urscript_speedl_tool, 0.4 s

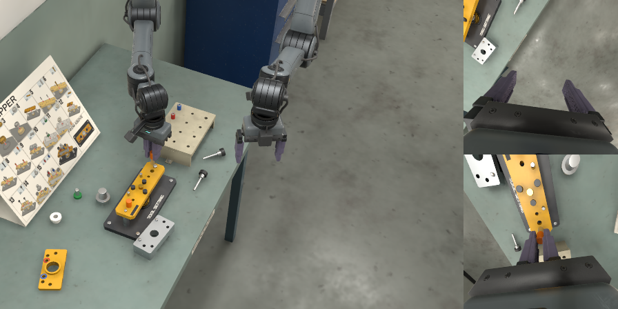R -116 1320 1269, 0 100 0, -90 0 43, 14. L 168 1168 1138, 0 100 0, 99 0 15, 94. Base. Camera 1461, 6 72 70, 100 -8 0

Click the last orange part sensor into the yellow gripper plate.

speedl(in_tool([0.013, -0.004, 0.035, 0.00, -0.01, 0.01]), a=5) # right
rq_move(254) # right
speedl(in_tool([0.000, 0.000, 0.000, 0.00, 0.00, 0.00]), a=5) # left
rq_move(0) # left
set_base([0.000, 0.000, 0.000])
